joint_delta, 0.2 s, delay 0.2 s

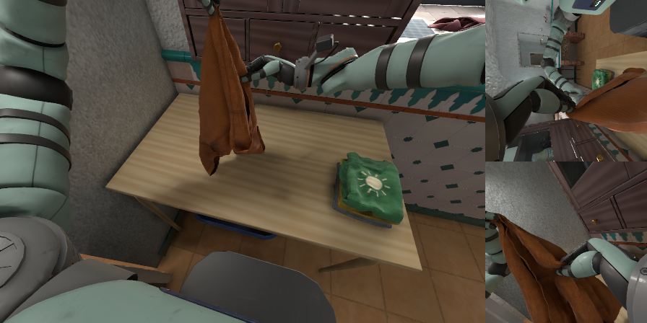R joints 116 37 -114 81 43 47 127, 494 126 1158, -61 78 -16, 79 62 0, 0, tips 14 34 106, 18 45 106, 4 40 106. L joints 80 61 -14 98 151 -107 -26, 454 164 1292, 53 -32 -79, 42 90 -9, 0, tips 10 -39 104, 18 -42 106, 3 -42 107. Torso joints 253. Base. Head 15 48. Camera 129 22 1369, 55 17 -82, 26 -97 -3

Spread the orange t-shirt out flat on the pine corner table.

R534575495579552406501500t504535480i497477488m501488492 L500500500500500500500500t508466481i497522488m501516491 B500500500
